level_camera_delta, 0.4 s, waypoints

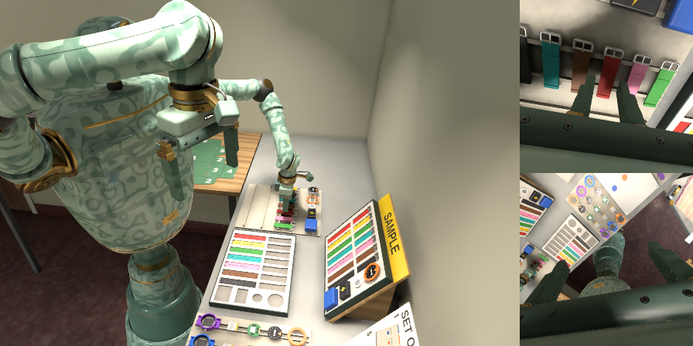R -89 302 458, 3 100 -2, -64 0 -77, 110. L 97 838 1044, 0 100 0, -17 0 -99, 31. Base. Camera 885, 0 55 84, 100 1 0

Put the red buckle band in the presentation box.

R500500500 L500518499500500500500 B500500500
